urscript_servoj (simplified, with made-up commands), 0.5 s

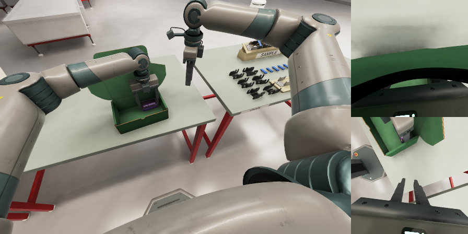R joints 99 45 -89 104 98 -95 0, 595 -249 176, 0 1 -100, 86 -52 -1, 30. L joints 85 8 -91 80 86 -87 77, 640 -40 34, 0 0 -100, 9 -100 0, 87. Torso joints 655. Base. Camera 128 -26 552, 58 -19 -79, -32 -95 0
right: servoj([1.7266, 0.7877, -1.5544, 1.8164, 1.7104, -1.6619, 0.0069])
right: rq_move(196)
left: servoj([1.4912, 0.1464, -1.5955, 1.3936, 1.4925, -1.5185, 1.3381])
left: rq_move(81)
set_torso([0.655])
set_base([0.000, 0.000, 0.0000])

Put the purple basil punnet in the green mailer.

right: servoj([1.7243, 0.7876, -1.5554, 1.8170, 1.7081, -1.6595, 0.0074])
left: servoj([1.4743, 0.1478, -1.5991, 1.3910, 1.4762, -1.5057, 1.3355])
left: rq_move(89)
set_torso([0.656])
set_base([0.000, 0.000, 0.0001])
